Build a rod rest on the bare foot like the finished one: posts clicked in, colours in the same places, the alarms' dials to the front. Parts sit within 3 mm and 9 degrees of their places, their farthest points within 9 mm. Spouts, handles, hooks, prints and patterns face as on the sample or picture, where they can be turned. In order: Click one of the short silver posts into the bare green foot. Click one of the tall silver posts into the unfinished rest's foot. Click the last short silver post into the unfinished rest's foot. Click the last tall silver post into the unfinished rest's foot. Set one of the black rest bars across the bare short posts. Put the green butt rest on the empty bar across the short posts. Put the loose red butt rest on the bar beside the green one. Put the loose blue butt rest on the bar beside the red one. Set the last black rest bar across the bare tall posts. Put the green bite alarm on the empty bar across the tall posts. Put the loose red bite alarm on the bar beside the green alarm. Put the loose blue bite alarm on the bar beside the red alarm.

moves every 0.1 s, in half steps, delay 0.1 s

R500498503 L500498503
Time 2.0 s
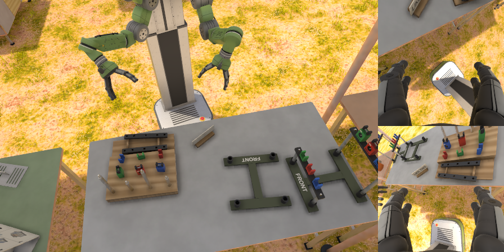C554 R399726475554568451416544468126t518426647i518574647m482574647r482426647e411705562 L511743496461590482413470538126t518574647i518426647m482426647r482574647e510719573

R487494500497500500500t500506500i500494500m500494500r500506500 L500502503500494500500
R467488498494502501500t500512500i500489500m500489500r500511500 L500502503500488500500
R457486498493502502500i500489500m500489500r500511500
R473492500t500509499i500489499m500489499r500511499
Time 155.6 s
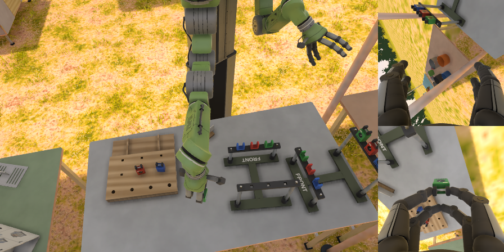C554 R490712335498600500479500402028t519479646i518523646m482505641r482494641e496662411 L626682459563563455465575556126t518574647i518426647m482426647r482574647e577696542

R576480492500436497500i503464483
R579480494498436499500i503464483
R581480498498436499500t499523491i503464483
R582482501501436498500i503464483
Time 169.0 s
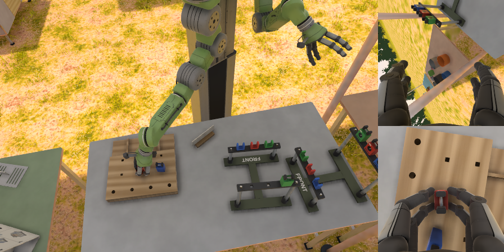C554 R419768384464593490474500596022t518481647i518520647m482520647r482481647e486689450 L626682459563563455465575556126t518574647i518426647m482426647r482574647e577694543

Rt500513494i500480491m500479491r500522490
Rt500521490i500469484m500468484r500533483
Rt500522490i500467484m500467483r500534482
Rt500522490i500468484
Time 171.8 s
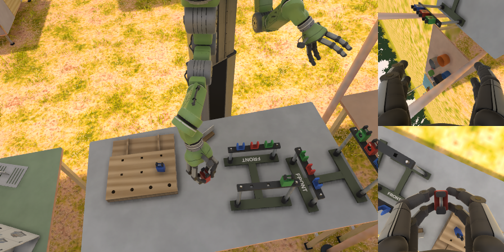C554 R497716350519595474421499439019t519483646i518518646m482518646r482483646e495676441 L627682459563563455465575556126t518574647i518426647m482426647r482574647e577694544

R600480490498436496500
R604482491498438496500
R606484492498440496500
R609490491498444496500
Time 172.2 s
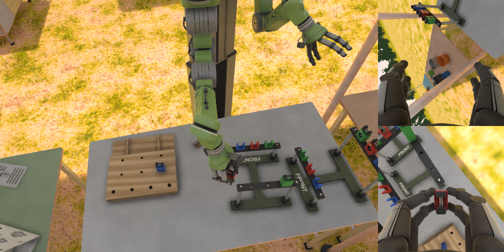C554 R519712348531594484456499410019t519483646i518518646m482518646r482483646e499673433 L627682459563563455465575556126t518574647i518426647m482426647r482574647e577694544

R609496491499448494500
R607502490500454497500
R601506488500460497500
R580510490500470497500
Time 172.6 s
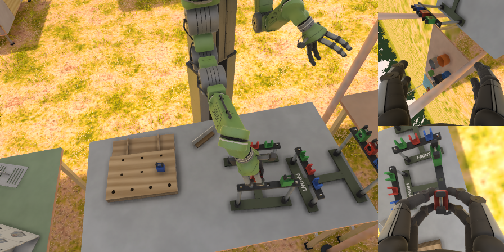C554 R543712345536593497492500400019t519483646i518518646m482518646r482483646e506669423 L627682459563563455465575556126t518574647i518426647m482426647r482574647e577694544

R555512494498482499500
R527508498498492499500
R507502500
hold
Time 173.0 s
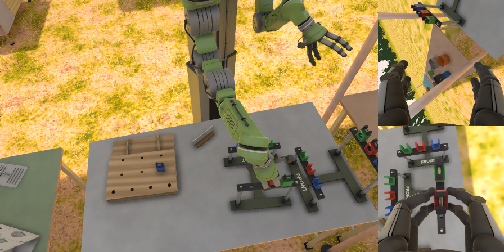C554 R553714344537593502504500400019t519483646i518518646m482518646r482483646e512668417 L627682459563563455465575556126t518574647i518426647m482426647r482574647e577694544

hold
hold
hold
hold
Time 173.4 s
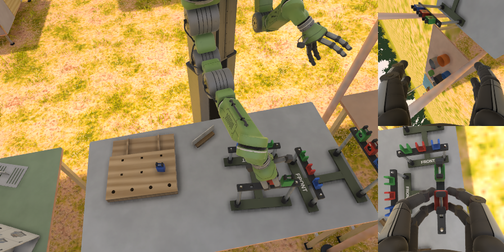C554 R553714344537593501504500400019t519483646i518518646m482518646r482483646e512668417 L627682459563563455465575556126t518574647i518426647m482426647r482574647e577694544

hold
hold
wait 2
R499502504502498501500 Le497490508
R498508506
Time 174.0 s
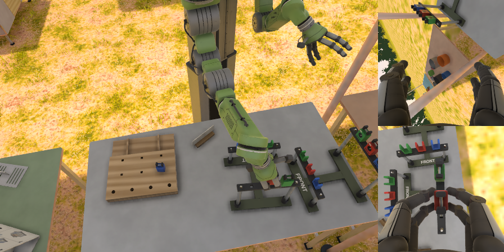C554 R553714344537593501504500400019t519483646i518518646m482518646r482483646e512668417 L627682459563563455465575556126t518574647i518426647m482426647r482574647e577694544

R498510506502500501500
R499514504
R500514503
R500516503
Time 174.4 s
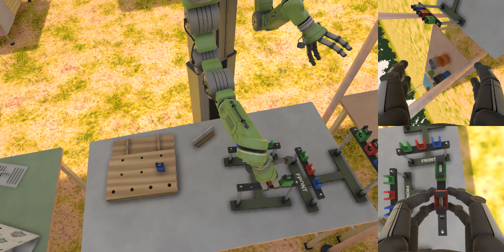C554 R552717344537593503505501400019t519483646i518518646m482518646r482483646e512668417 L627682459563563455465575556126t518574647i518426647m482426647r482574647e577693545

hold
hold
hold
R500518503
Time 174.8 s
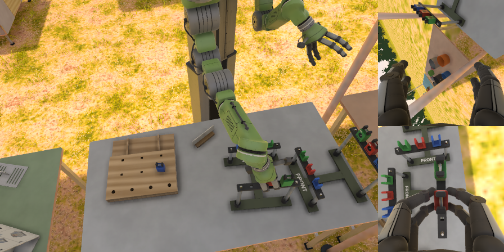C554 R553719344537593503504501400019t519483646i518518646m482518646r482483646e512669417 L627682459563563455465575556126t518574647i518426647m482426647r482574647e577693545

R499534502
R498542503503500502500
R499540502
R499534504503500502500
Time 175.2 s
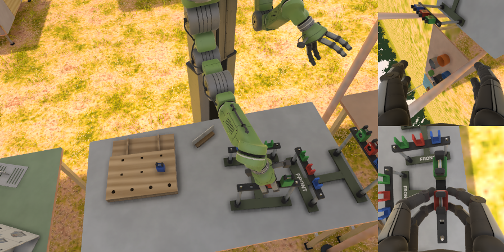C554 R552723344537593503505501400019t519483646i518518645m482517646r482483646e512671417 L627682459563563455465575556126t518574647i518426647m482426647r482574647e577693545

R499534504
R499534502505500504500
hold
hold
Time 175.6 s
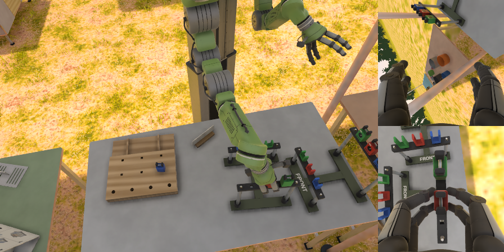C554 R553723344537593503505501400019t519483646i518518645m482517645r482483646e512671416 L626682460563563455465575555126t518574647i518426647m482426647r482574647e577693545

R499520504503500502500t500516493i500476489m500475489r500526488
R499506504502500501500t500506498i500491497m500491497r500509497
R499504502500500500500t500499500i500500501m500499500r500499500
R499502502t500499500i500501500m500501500r500499500
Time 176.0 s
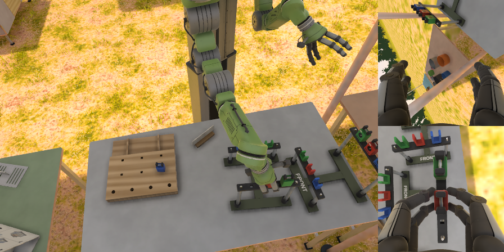C554 R552723344536593503505501400020t519483646i518519646m482518646r482482646e512671417 L627682459563563455465575556126t518574647i518426647m482426647r482574647e577693545

R499500504t500499500i500501500r500499500
R499496504t500498500i500502500m500502500r500499500
Rt500494500i500505500m500505500r500494500
Rt500491500i500509500m500509500r500491500
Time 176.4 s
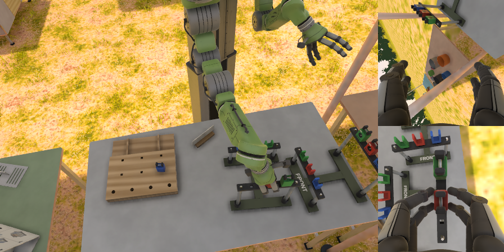C554 R552723344536593503505501400025t519480646i518521646m482520646r482480647e512671417 L627682459563563455465575556126t518574647i518426647m482426647r482574647e577693545

R500498503i500507500
Rm500505501
hold
Rt500500501
R500482503i500500501
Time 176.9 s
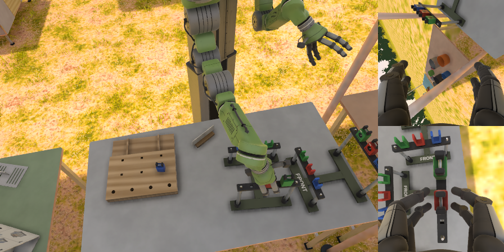C554 R552723344536593503505501400041t519471646i518528646m482529647r482471647e512671417 L627682459563563455465575556126t518574647i518426647m482426647r482574647e577693545

R500456503
R499434502
R498428503
R488442506
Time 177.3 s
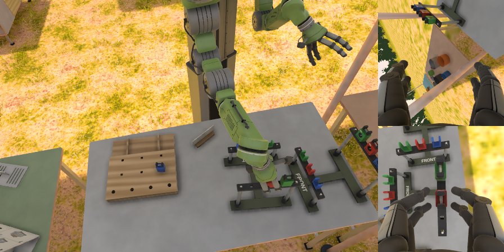C554 R552715344536593503505501400041t519472647i518528647m482529647r482471647e512667417 L627682459563563455465575556126t518574647i518426647m482426647r482574647e577693545

R468466509
R444494515
R418516523500502497500
R401530529
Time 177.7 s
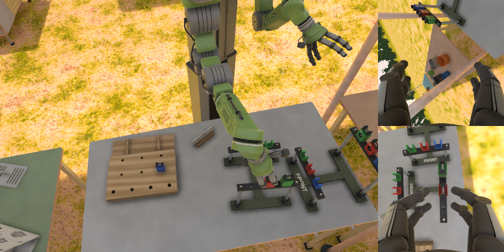C554 R546707346536593503504501400041t519472647i518528647m482529647r482471647e509663419 L627682459563563455465575556126t518574647i518426647m482426647r482574647e577693545

R399536532500504497500
R400540533501506498500
R404544535501506498500
R405544537501506498500
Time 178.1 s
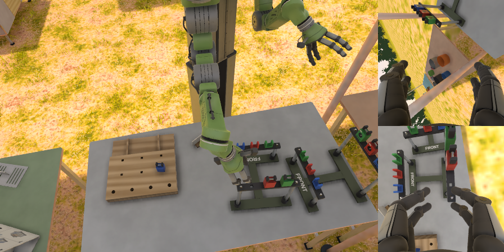C554 R525715352539592501501500400041t519472647i518528647m482529647r482471647e500669427 L626682459563563455465575556126t518574647i518426647m482426647r482574647e577693545

R405544537501506498500
R405544537500506500500
R406544539498506499500
R406544539500506497500
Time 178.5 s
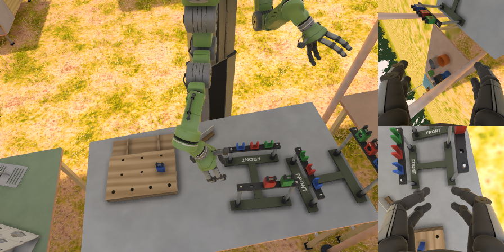C554 R505724359540592499497500400041t519472647i518528647m482529647r482471647e493674435 L627682459563563455465575556126t518574647i518426647m482426647r482574647e577693545

R406544539501506498500
R407544541500506500500
R407544541500504500500
R406542542500502500500
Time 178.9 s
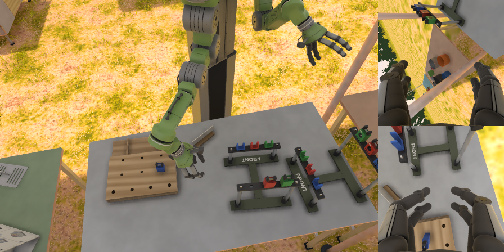C554 R485734367542591497492500400041t519472647i518528647m482529647r482471647e488678440 L626682459563563455465575556126t518574647i518426647m482426647r482574647e577693545

R408540543500502500500
R408540543
R406538542500500500500
R406538542
